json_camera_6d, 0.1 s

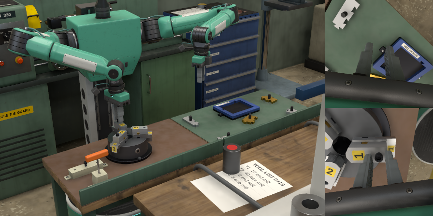R -180 42 1871, 3 91 41, -68 -29 68, 20. L 176 -133 2092, 2 91 42, 45 -38 81, 20. Camera 937, -3 -91 -42
{"right": {"position": [-0.180, 0.042, 1.871], "rotation": [-0.733, 0.301, -0.609, -0.679, -0.286, 0.676], "gripper": 0.020}, "left": {"position": [0.176, -0.133, 2.092], "rotation": [-0.892, -0.174, 0.416, 0.451, -0.385, 0.805], "gripper": 0.020}}

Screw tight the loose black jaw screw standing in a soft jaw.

{"right": {"position": [-0.180, 0.043, 1.871], "rotation": [-0.287, 0.407, -0.867, -0.957, -0.094, 0.273], "gripper": 0.027}, "left": {"position": [0.176, -0.133, 2.092], "rotation": [-0.892, -0.173, 0.417, 0.451, -0.386, 0.805], "gripper": 0.020}}
